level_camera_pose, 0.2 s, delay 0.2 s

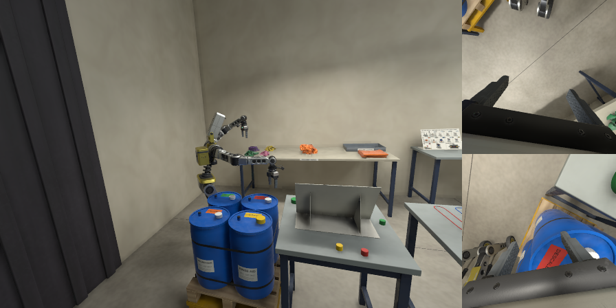R 294 630 1606, 0 100 0, 32 0 -95, 80. L 135 327 2403, 0 100 0, -30 0 95, 110. Base. Camera 712, -2 21 98, 100 8 0
R574658651500600500532500405080 L534582851500600500470500595110 B500500500

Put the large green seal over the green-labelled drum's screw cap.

B625490405
